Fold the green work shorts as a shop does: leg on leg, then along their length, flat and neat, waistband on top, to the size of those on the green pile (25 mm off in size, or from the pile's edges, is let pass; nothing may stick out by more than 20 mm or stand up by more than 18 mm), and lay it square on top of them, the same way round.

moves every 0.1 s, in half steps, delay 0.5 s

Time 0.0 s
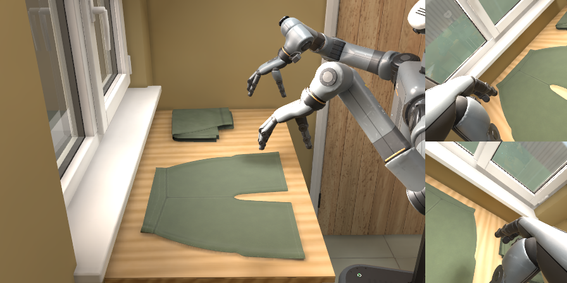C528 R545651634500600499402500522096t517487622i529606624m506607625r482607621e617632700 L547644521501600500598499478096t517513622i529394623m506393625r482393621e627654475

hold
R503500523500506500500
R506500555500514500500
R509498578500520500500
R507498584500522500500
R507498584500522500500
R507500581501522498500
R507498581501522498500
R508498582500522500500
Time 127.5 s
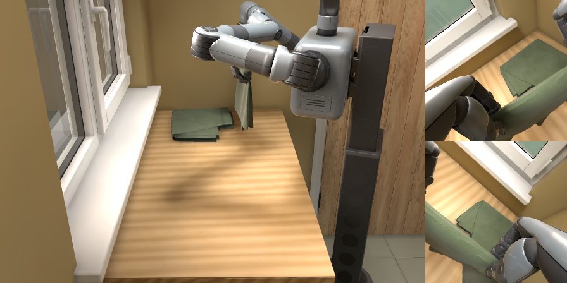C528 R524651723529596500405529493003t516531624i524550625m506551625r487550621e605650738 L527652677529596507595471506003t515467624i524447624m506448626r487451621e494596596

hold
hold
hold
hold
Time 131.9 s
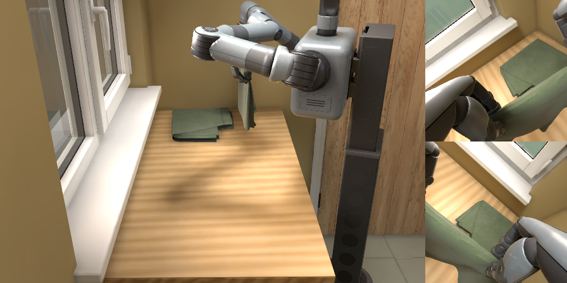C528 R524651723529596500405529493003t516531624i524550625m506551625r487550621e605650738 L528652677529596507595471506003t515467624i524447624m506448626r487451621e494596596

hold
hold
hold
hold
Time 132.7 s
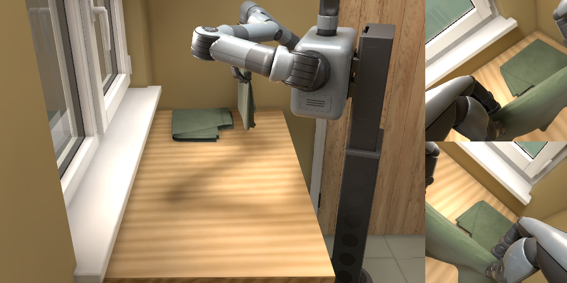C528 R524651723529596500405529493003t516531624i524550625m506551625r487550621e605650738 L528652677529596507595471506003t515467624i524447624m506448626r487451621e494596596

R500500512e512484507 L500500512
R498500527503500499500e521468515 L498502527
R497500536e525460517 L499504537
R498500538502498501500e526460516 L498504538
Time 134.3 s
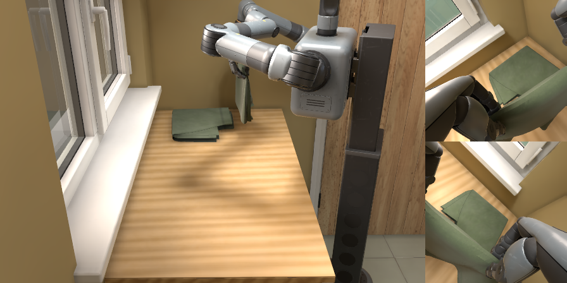C528 R522653744529595506405530493003t516531624i524550625m506551625r487550621e613635744 L526655699529595508595470507003t515467624i524447624m506448626r487451621e502598613

hold
hold
R500498500500498500500
hold
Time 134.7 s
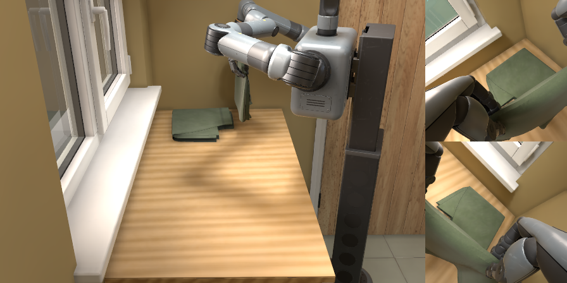C528 R522653748529596507405529493003t516531624i524550625m506551625r487550621e613635744 L526655702529595509595471508003t515467624i524447624m506448626r487451621e503598615

hold
hold
hold
hold
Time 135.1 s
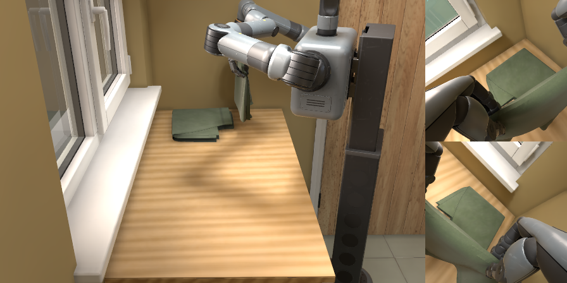C528 R522653748529596507405529492003t516531624i524550625m506551625r487550621e612635744 L526655702529595509595471508003t515467624i524447624m506448626r487451621e503598615

hold
hold
hold
hold
R489500498 L489500498
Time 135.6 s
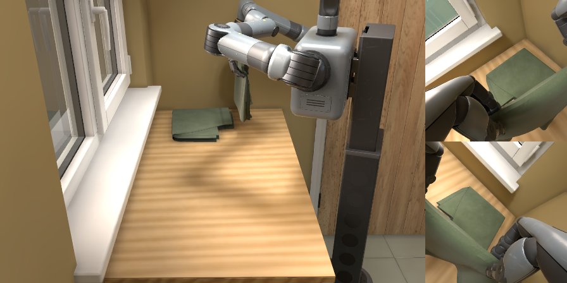C528 R522653748529596507405529492003t516531624i524550625m506551625r487550621e612635744 L526655702529595509595471508003t515467624i524447624m506448626r487451621e503598615

R478502498 L476502497
R472504497 L470504496
R470506496 L470506496
R470506496 L470508496
R472508497 L470508496
R469508497 L470508496
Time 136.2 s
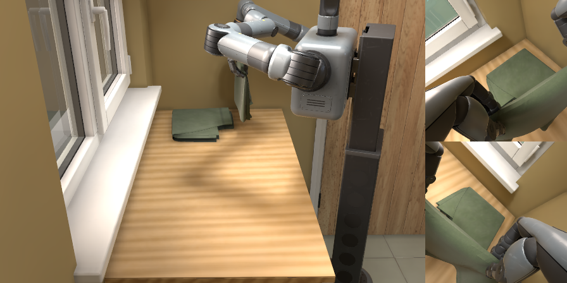C528 R520653747529596507405529492003t516531624i524550625m506551625r487550621e610635744 L524655702529595509595471508003t515467624i524447624m506448626r487451621e503598614

R469510497 L470510496
R469512497 L470512496
R469514497 L470512496
R470514496 L470514496e495498490
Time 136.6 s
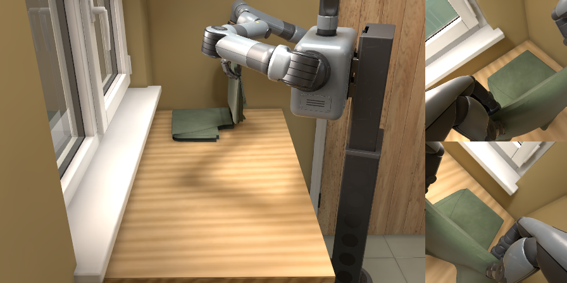C528 R513655747529596507405529492003t516531624i524550625m506551625r487550621e605635744 L517657702529595509595471508003t515467624i524447624m506448626r487451621e501599612

R472514497 L470516496e495502492
R472518497500502500500 L470518496
R472522497 L472522497
R472526497 L474524496
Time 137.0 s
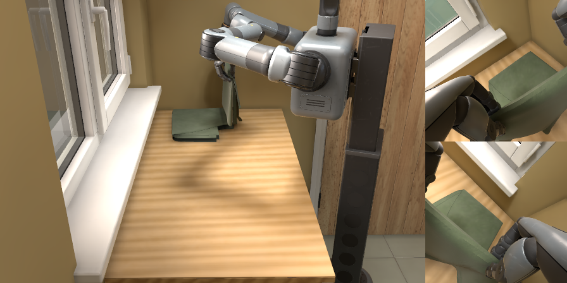C528 R506658746529595507405529492003t516531624i524550625m506551625r487550621e598636744 L510660701529595509595471508003t515467624i524447624m506448626r487451621e499601610

R473528498 L474528496
R473528498 L474528496
R473528498 L474528496
R473528498 L474530496
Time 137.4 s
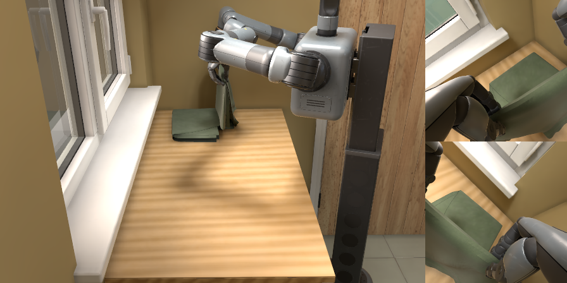C528 R500662746529595506405530493003t516531624i524550625m506551625r487550621e593638743 L504664700529595509595471508003t515467624i524447624m506448626r487451621e498602608

R473528498 L474528496
R475528499 L474526496
R476524497 L474526496
R476524497502500501500 L476526497
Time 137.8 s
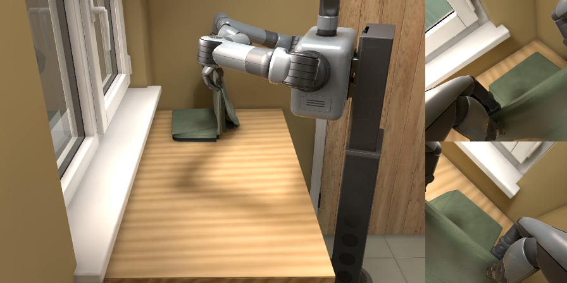C528 R493668745529595506405530492003t516531624i524550625m506551625r487550621e588640742 L498670700529595509595471508003t515467624i524447624m506448626r487451621e497606607

R475524499 L476524497
R476524497 L478524498e499504502
R478524498501500503500 L479524496501500503500
R479524499 L479522496
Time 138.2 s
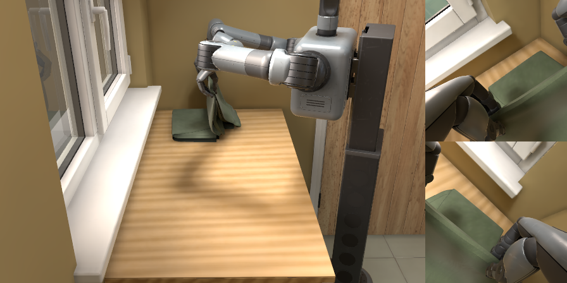C528 R488675744529595506405530492003t516531624i524550625m506551625r487550621e583642740 L492677699529595509595470508003t515467624i524447624m506448626r487451621e497609606

R479522499 L479522496
R479520499 L480522497
R480522497 L482522496499500502500
R482520498 L482520496
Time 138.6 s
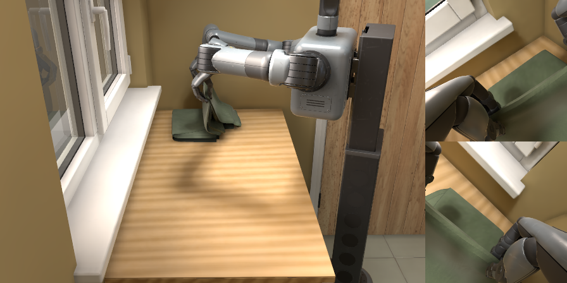C528 R482680744528596507405529492003t516531624i524550625m506551625r487550621e579644737 L487682699528596509595471508003t515467624i524447624m506448626r487451621e497611606

R485516498501500503500 L485516498
R493508500 L491510499
hold
R500500500
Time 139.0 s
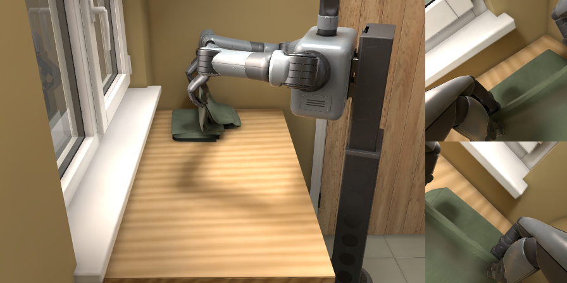C528 R478685744528596507404529492003t516531624i524550625m506551625r487550621e575645735 L483687698527596509596472508003t515467624i524447624m506448626r487451621e497614606

L501498498
hold
hold
hold
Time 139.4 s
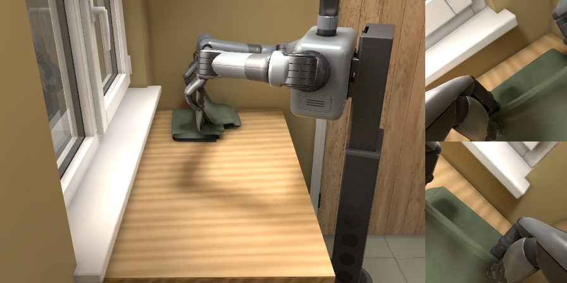C528 R476688743527596507404528492003t516531624i524550625m506551625r487550621e574646734 L480690698527596508596472508003t515467624i524447624m506448626r487451621e497615607

R496504500 L495504497
R487510499 L488512497
R482516498 L483516497
R482518498500500500500 L482516496501502503500
R480516497501500503500 L482516496
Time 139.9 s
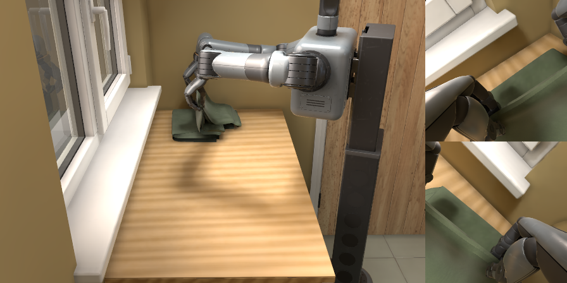C528 R475688743527596507404528492003t516531624i524550625m506551625r487550621e574646734 L480690698527596508596472508003t515467624i524447624m506448626r487451621e497615607

R480516497 L482516496
R479518499 L480518497499500502500
R478518498499500502500 L479518496
R476518497500500504500 L477520495501500503500
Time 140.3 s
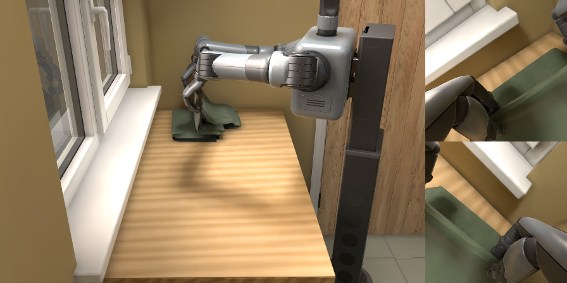C528 R472691743527596507404528492003t516531624i524550625m506551625r487550621e570646732 L477693698527596508596473508003t515467624i524447624m506448626r487451621e497617607

R476518497 L477518495
R478518498501500503500 L477518495501500503500
R478516498501500503500 L476518497500500504500
R477518500501500503500 L476518497
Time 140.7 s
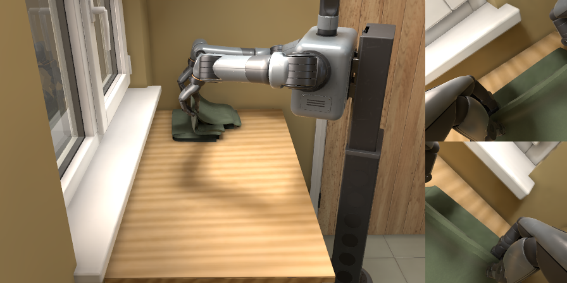C528 R467695743526596506404526492003t516531624i524550625m506551625r487550621e566647730 L473697698526596508596474508003t515467624i524447624m506448626r487451621e498619608

R475518499500500504500 L477516495501500503500
R475516499 L477516495500500504500
R478514498501500503500 L477514495500500504500
R479512499501500505500 L479514496
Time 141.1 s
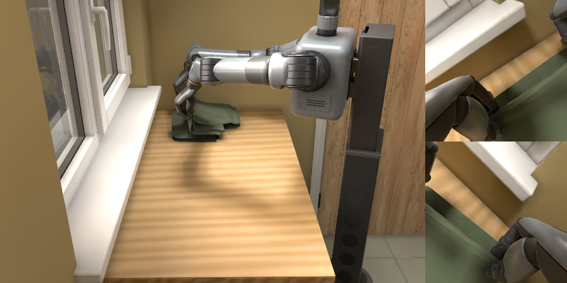C528 R462699742524597506403524492003t516531624i524550625m506551625r487550621e562647727 L468701697523597508597476508003t515467624i524447624m506448626r487451621e499622608

R479514499 L479514496500500504500e506502506
R481512500501500503500 L480512497
R484508500501500503500 L483510497
R490506501501500503500 L489506495501500503500
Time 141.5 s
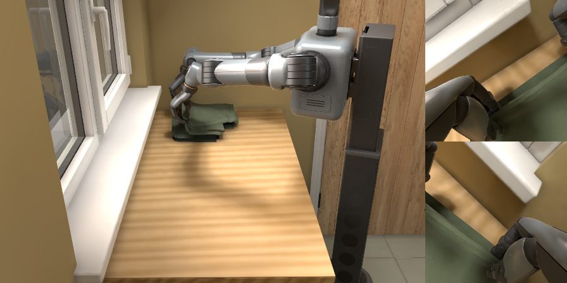C528 R457703741522597506403522492003t516531624i524550625m506551625r487550621e556646723 L463704697521597508597478508003t515467624i524447624m506448626r487451621e500625610

hold
hold
hold
hold
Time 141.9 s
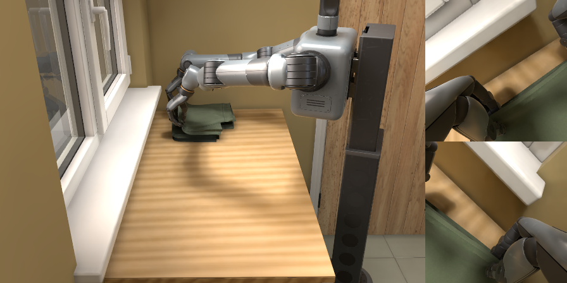C528 R453706741520598506402520492003t516531624i524550625m506551625r487550621e553645719 L459707696519598508598480508003t515467624i524447624m506448626r487451621e502626611

hold
hold
hold
hold
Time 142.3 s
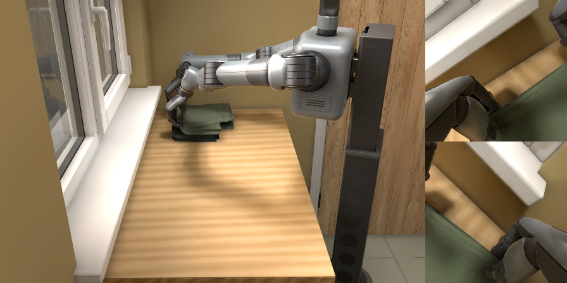C528 R452706741519598506402519492003t516531624i524550625m506551625r487550621e552645719 L458707696518598508598481508003t515467624i524447624m506448626r487451621e502626611

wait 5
R497500501 L497502498
R495502501499500502500 L495504497
R495502501 L495504497499500502500
R495502501501500503500 L492504498
R495502501 L492504498
R497504501 L495504497501500503500
R497502501
hold
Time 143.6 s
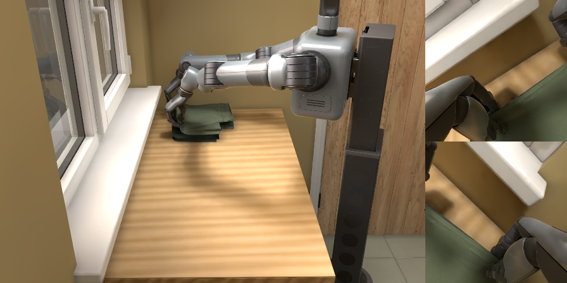C528 R451707741518598506402519492003t516531624i524550625m506551625r487550621e551645718 L458708696518598508598481508003t515467624i524447624m506448626r487451621e502626612

hold
hold
hold
R500498500499500502500t505537484i498480491m500491495r500501500 Lt506465484i499517492m500513493r500499500
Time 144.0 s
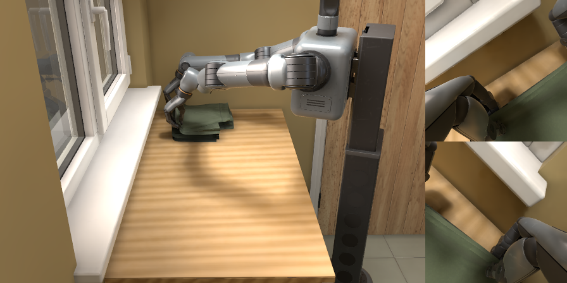C528 R450708741518598506402518492003t516531624i524550625m506551625r487550621e550645717 L457709696517598508598483507003t515467624i524447624m506448626r487451621e502627612

Rt503518494i500498498m500505499r499512501 L497498498t504484494i500501498m500497497r499488501
R499498502501500503500t501494499i502519501m500521501r498523501 L497498498499498502500t502508500i502484501m500478501r498477501
R499498502501500503500t501484500i502524501m500526501r498523500 Lt502518500i502480500m500478498r498476500
R500498500t500480500i502522499m500521499r499514499 L498496499501500503500t501522500i502478499m500481498
R501498498499500502500i501515498m500510498r499508498 Lt500515500i501486499r499491499
R501496498t500495500i501506499m500502499 L500496500501500503500t500505500i501495500m500496500
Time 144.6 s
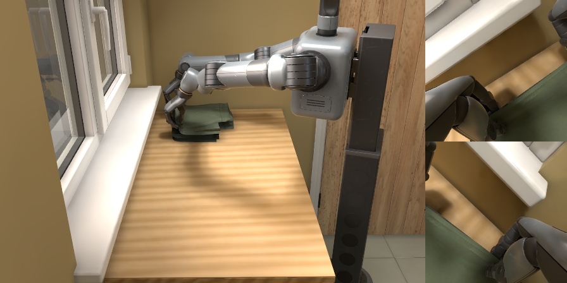C528 R450707741517598506402517492003t516531624i524551625m506551625r487551622e551645718 L457709696517598508598483507004t515467624i524447624m506447627r487450621e502627612

R501496498501500503500t501500500i500501500 Lt500500501
R498496499500500504500t500502500r500501500 L502498501499500502500m500501500
L500498500499500502500i500501500m500501500
L500498500501500503500t500499500
